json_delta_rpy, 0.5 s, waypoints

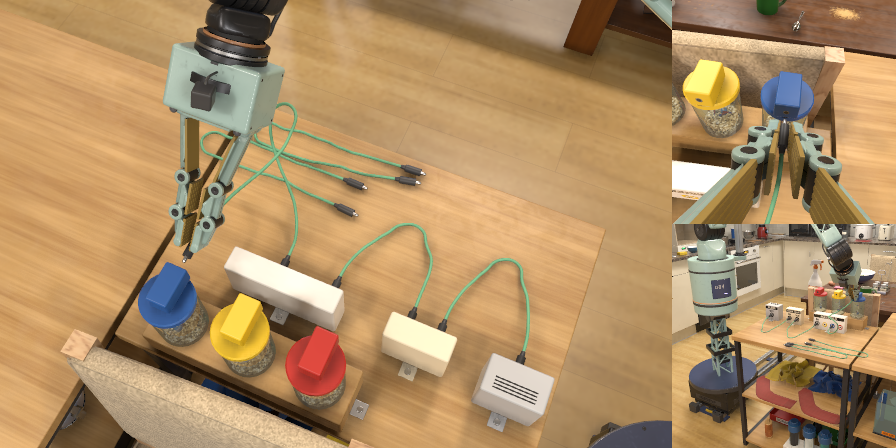R 829 433 953, -32 62 -72, 89 46 0, 11. Base. Camera 381 518 1795, 36 -25 -90, -63 -78 -3

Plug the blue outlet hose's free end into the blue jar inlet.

{"arm": {"position": {"x": -2.4, "y": 4.5, "z": -0.1}, "rotation": {"roll": 0.0, "pitch": 0.0, "yaw": -1.0}, "grip": 0.00}, "base": {"forward": 0.0, "left": 0.1, "turn_left": 0.0}}
